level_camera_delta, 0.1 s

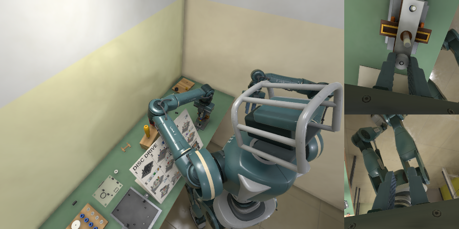R 441 763 589, -3 87 -50, 100 0 -5, 20. L 174 827 616, 0 100 1, 82 0 -58, 19. Base. Camera 958, -1 80 60, 100 1 0

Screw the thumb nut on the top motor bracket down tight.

R500500500 L499500499500502500481 B500500500
